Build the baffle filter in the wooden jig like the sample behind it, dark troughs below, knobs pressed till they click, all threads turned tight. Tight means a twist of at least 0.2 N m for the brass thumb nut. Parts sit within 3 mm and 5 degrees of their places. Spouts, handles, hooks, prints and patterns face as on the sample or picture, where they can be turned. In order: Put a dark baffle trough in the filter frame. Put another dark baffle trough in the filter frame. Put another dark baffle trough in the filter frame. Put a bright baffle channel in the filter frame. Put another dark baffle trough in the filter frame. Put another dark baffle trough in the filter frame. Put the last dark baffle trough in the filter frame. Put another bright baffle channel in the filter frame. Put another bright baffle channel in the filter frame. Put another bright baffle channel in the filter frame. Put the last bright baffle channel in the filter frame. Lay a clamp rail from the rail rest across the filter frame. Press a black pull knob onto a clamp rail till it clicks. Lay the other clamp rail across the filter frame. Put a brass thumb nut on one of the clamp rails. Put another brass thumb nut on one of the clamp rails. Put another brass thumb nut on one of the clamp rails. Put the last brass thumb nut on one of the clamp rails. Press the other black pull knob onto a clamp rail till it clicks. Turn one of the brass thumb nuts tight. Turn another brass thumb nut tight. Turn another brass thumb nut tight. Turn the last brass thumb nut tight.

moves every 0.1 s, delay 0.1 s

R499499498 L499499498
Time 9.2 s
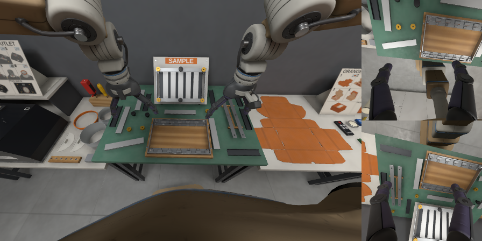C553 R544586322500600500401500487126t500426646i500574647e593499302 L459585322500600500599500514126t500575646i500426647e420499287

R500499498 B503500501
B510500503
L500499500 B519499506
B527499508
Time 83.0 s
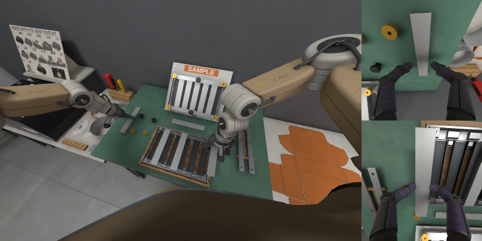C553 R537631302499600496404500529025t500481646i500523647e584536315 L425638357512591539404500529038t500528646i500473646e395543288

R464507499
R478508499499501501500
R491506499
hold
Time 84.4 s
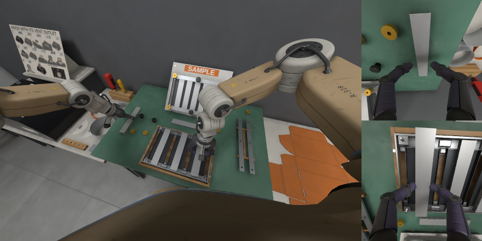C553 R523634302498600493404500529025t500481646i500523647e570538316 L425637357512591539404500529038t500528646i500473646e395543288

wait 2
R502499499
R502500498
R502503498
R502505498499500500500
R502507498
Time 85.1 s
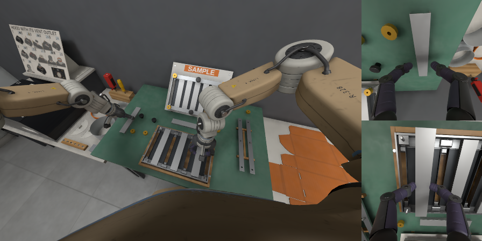C553 R523635302498600493404500529025t500481646i500523647e570538316 L425637357512591539404500529038t500528646i500473646e395543288

R501507499
R501506500
R501505501
R501504500502500500500
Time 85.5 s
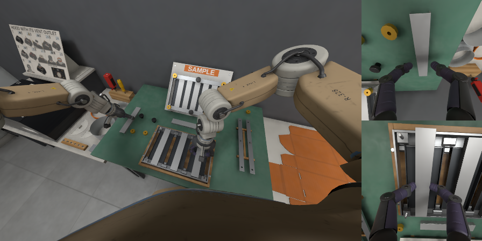C553 R524638302498600492404500529025t500481646i500523647e570541316 L425637357512591539404500529038t500528646i500473646e395543288

R501502499503500499500
R501502498504499499500
R501503498505499499500t500520492i500469486
R501502498504500499500t500507498i500489497
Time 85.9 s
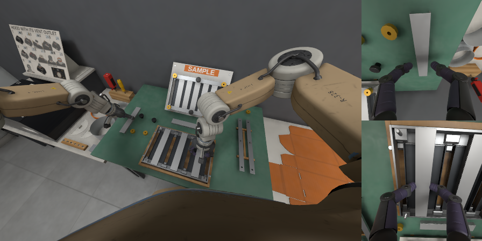C553 R524640302499600496404500528025t500481646i500523647e569542316 L425637357512591539404500529038t500528646i500473646e395543288

Rt500499500i500501500
R501499499t500497500i500503500
Rt500495500i500504500
R501496499t500494500i500504500
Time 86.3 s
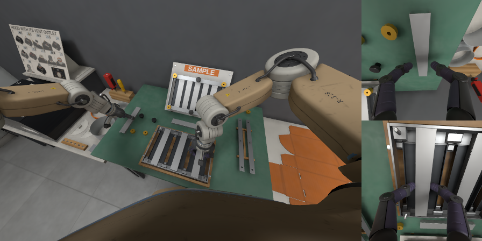C553 R524640302500600499404500529031t500478646i500526647e567542316 L425637357512591539404500529038t500528646i500473646e395543288

R501493499i500502500
R501489499i500500499
R501487499i500499500
R500485502502497500500i500499500
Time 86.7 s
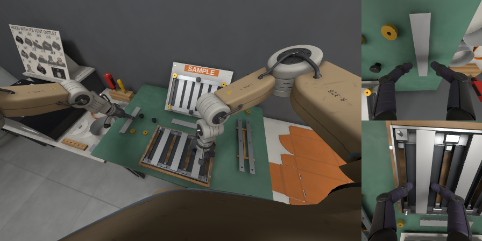C553 R524637302500600499404500529038t500473646i500528646e568541316 L425637357512591539404500529038t500528646i500473646e395543288

R499485507503492499500
R498488517506482499500e493484501
R497492527509472499500t500499500
R497496534510465500500
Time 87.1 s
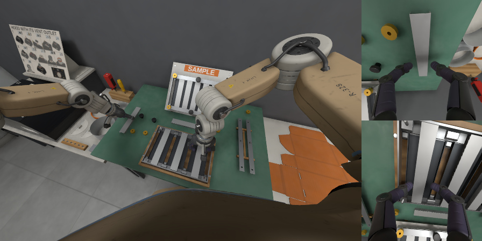C553 R523632308500600505401500512038t500473646i500527647e566535316 L425637357512591539404500529038t500528646i500473646e395543288

R497499537511462502500
R497501538511462503500
R498502539511461504500e522498500
R498503538509462505500e526499499
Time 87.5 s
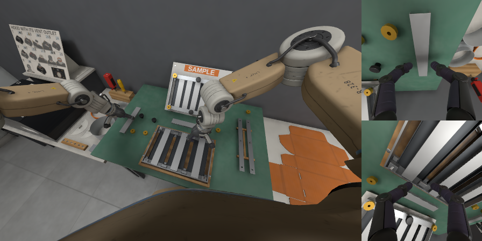C553 R521633323492598518409500459039t500472646i500527647e570533316 L425637357512591539404500529038t500528646i500473646e395543288

R498502537509462507500e528502499
R498502536508464508500e530509498
R498503535507465509500e528516497 Le503501501
R499506530505470508500
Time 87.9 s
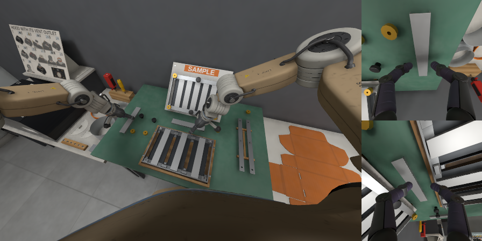C553 R519634339473594520441500419039t500472646i500527647e580533316 L425637357512591539404500529038t500528646i500473646e395542287

R499506525504475508500
R499505515503483506500
R499503507502491504500
R500501502
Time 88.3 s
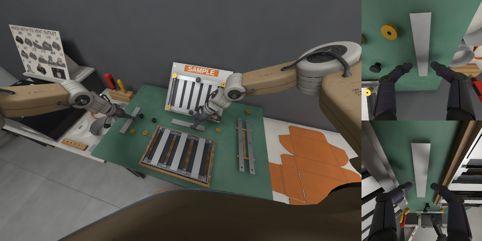C553 R518637348459590513469500405039t500472646i500527647e585539315 L425638357512591539404500529038t500528646i500473646e395543287

R500500499500499500500
R501499498
R500498498500500500500
R500498499
hold
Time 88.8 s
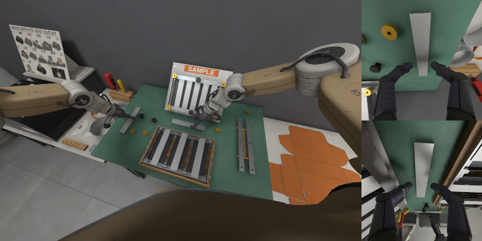C553 R518637349458590513471500404039t500472646i500527647e585540315 L425637357512591539404500529038t500528646i500473646e395543287

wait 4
R500499498
hold
hold
hold
R500500499
R499503499
R496508500
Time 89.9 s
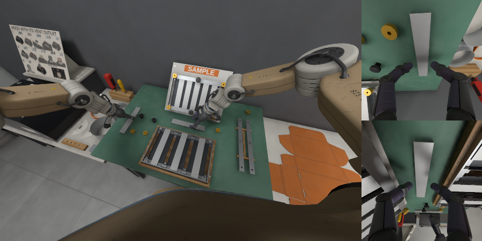C553 R518638349458590513471500404039t500472646i500527647e585540315 L425637357512591539404500529038t500528646i500473646e395543287

R494512501
R493513501
R494513501t500505500i500495500
R496509501
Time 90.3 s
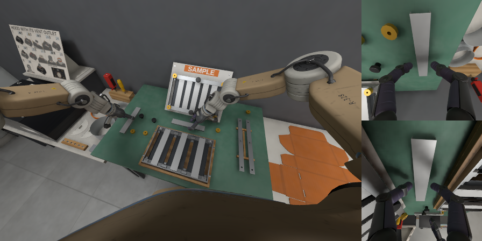C553 R516643349458590513471500404038t500472646i500527647e582544315 L425637357512591539404500529038t500528646i500473646e395543287

R498505499t500505500i500495500
Rt500505500i500495500
Rt500501500i500498500
R501499498t500511497i500485495
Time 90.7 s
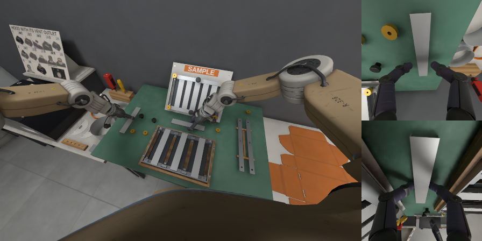C553 R515645350458590513471500404029t500477646i500522647e580546315 L425637357512591539404500529038t500528646i500473646e395543288

R502496498t500520492i500471487
R505489497t500527487i500462480
R507482495500498500500t500520491i500471486
R508476489500491500500t500513495i500480492
R507472482500482500500t500510497i500483494e513483499
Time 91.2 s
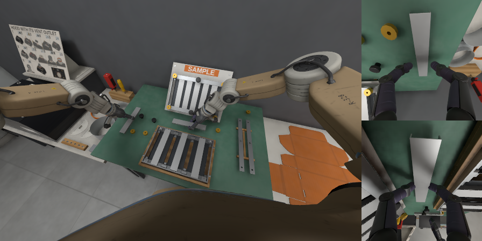C553 R516642349458590513472500404025t500479645i500521646e582543315 L425638357512591539404500529038t500528646i500473646e395543287

R503475474500472500500t500512496i500481493
R499481468499464500500t500515495i500477491
R496489466499460500500t500518493i500474489e487492504
R494494464500458500500t500521491i500470486e481496502
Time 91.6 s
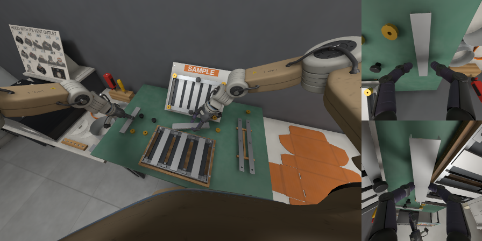C553 R517632339457590497507500400026t500478646i500521646e586536315 L425637357512591539404500529038t500528646i500473646e395543287

R493498464500459500500t500523490i500467484e476500505
R493498463500459500500t500525488i500464481e471498503
R494499464499460500500e466497503
R494500465500461500500t500519492i500471486e465499501
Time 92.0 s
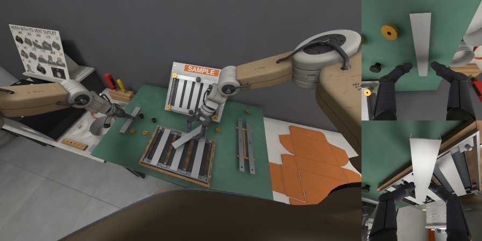C553 R515631326464590476556500417025t500479645i500521646e578534316 L425637357512591539404500529038t500528646i500473646e395543287

R494501468500465500500t500512496i500479492e465499501
R495503473500471500500t500510497i500483494e468501497
R497504481500479500500e475502498
R499503488500488500500e485504498
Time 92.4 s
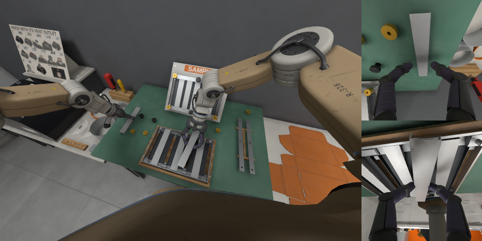C553 R513633311483590460592500461026t500478645i500521646e565533316 L425638357512591539404500529038t500528646i500473646e395543287

R501501494500495500500e494505499
Re498504500
hold
hold
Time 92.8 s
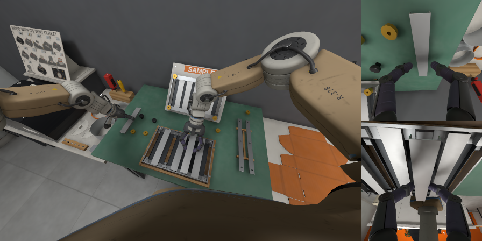C553 R513634308487590458596500471026t500478646i500521646e562535316 L425638357512591539404500529038t500528646i500473646e396543288

hold
R500499499 L501500500
R501501499 L501502502
R501503499 L501507503
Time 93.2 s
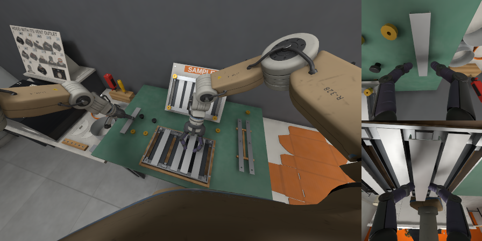C553 R512635308487590458596500471026t500478646i500521646e562536316 L425639357512591539404500529038t500528646i500473646e396544288

R502505500500499499500 L502511504
R502507500 L502513503
R501508499500500500500 L501513501t500496500i500505500
R501507498 L501509499
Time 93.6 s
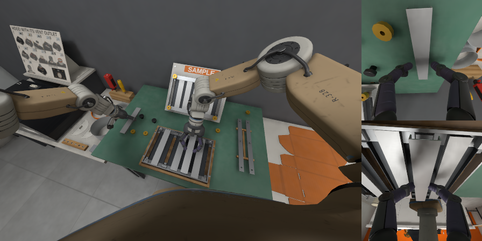C553 R513637309488590458596499472026t500478646i500521646e560537315 L425643359512591539404500529038t500528646i500473646e399547289

R501505497499500500500 L501504499
R501503497498500501500 L501500499t500496500i500505500
R500503498497500501500 L500499499500500500500
R501503499497500501500 L500498498t500497499i500506498
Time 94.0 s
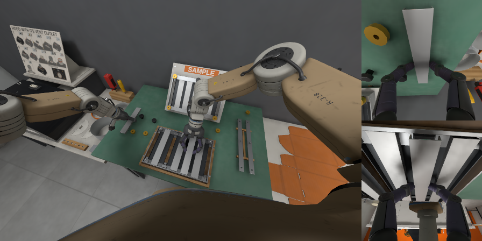C553 R513640308488589457596500472026t500478646i500521646e560540315 L426646359512591539404500529030t500524646i500477646e400550289

R501503500496500501500t500509497i500487496 L500496498t500487495i500521492
R501502500497500501500t500503499i500496499 L501491498t500478491i500533484
R501501499498500501500t500499500i500501500 L504484497t500484494i500524490
Rt500497500i500503500 L513477490t500490497i500516495
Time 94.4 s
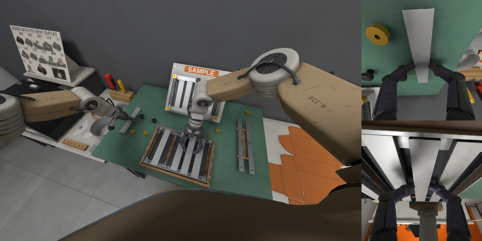C553 R513641308486587452596499471027t500477646i500521646e558542315 L425645359512591539404500529026t500522645i500479646e400549289

R502499498t500496500i500504500 L523473481499499500500
R502497498 L537475472498499501500t500488496i500518494
R501494498i500505500 L547480465t500485494i500522491e509487506
R501490498t500497501i500505501 L555486461498500501500t500483493i500525489e516491509
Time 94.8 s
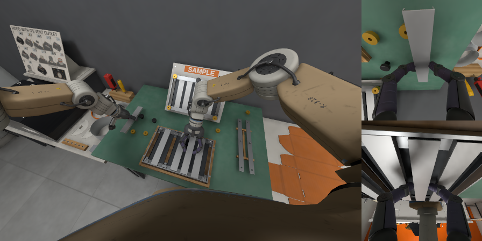C553 R513641308486586452596499472030t500475645i500522646e559542315 L434636353511592538404500528026t500522645i500479646e397542288

R502487499500501500500t500498500 L556489460498500500500t500480492i500529487e525493512
R505486501500504500500t500499500 L557493459497501500500t500478491i500532484e530499513
R510486503501510500500 L555493461t500476489i500536481e535499513
R522489507502522499500 L554496461498500501500t500478491i500532484
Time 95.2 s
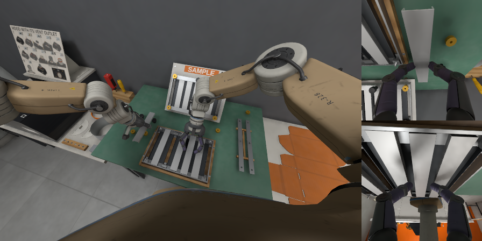C553 R513637309485586452595499469037t500473646i500527647e561539316 L456632337511593536404500528025t500522645i500479646e405539293

R534492512503534498500t500504500i500496500 L554497460498500501500t500481492i500529487
R543495515504542497500t500506499i500491498 L551501461t500487496i500520493
R544496515504544497500t500503500i500496500 L544505465498500500500t500491497i500516495
R544497515503546496500t500508498i500487496 L535507470498500500500t500490497
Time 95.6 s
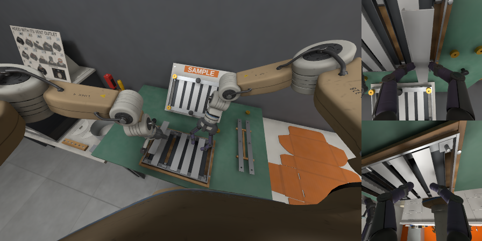C553 R524634314470589466574499433031t500476646i500523646e585538315 L477631321510593534404500529026t500522645i500479646e423541297

R542498515502547495500t500499501i500501501 L524507478
R541499515501547495500t500499501i500503501 L512505488
R540499513501546495500 L503502495
R541499510500547495500
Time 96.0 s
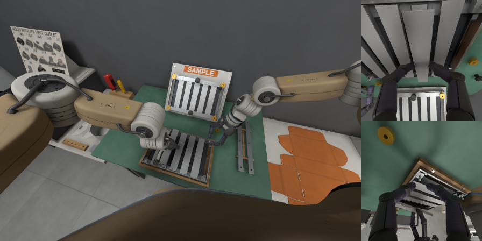C553 R542634321461592493517499401025t500478646i500519646e610540304 L488635312510594533404500529026t500522645i500479646e434545297

R542499507499548495500
R542500503498549495500
R541501499497548495500e516498484
R541501495497549496500e512498486
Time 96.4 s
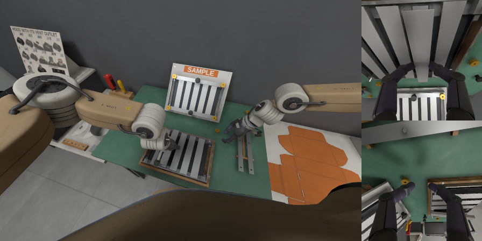C553 R559634325470594516452499413028t500477646i500522646e623541293 L488635312510594532404500529026t500522645i500479646e434545297

R540501493497549497500e510498488
R539501492496547498500
R539501492495546498500
R535502493495542498500
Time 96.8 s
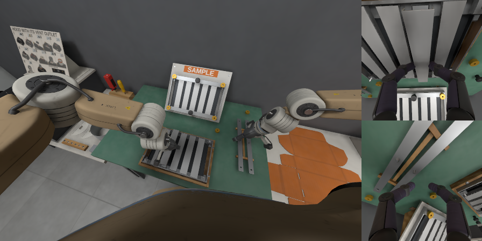C553 R577635324489596525407499464028t500477646i500522646e628540287 L488635312510594532404500529026t500522645i500479646e434545297

R530503494496538499500
R522503495497529499500
R515502496498519500500
R507501497499510500500
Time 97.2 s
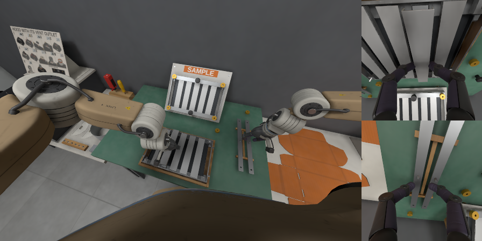C553 R590637321503598521401499515028t500477646i500522646e629541285 L488635312510594532404500529026t500522645i500479646e434545297

hold
hold
hold
hold
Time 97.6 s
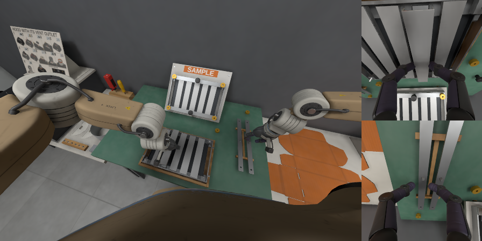C553 R592638321504598520403499524028t500477646i500522646e630541285 L488635312510594532404500529026t500522645i500479646e434545297

R499498499
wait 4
R498498499 L498499498
hold
hold
R499498499
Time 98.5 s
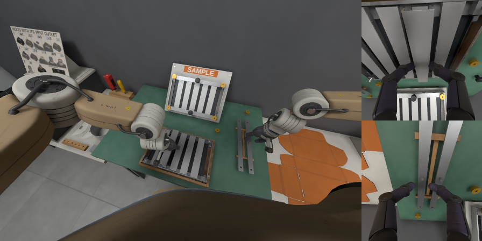C553 R592637321504598520403500524028t500477646i500522646e629541285 L488635312510594532404500529026t500522645i500479646e434545297

L499498499
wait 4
R499500499 L499500499t500484494i500524490
R499502498 L499501499501500500500t500482493i500526489
R499506497500501499500 L499503498502500500500t500480493i500528488
R499510496 L499504497503501499500
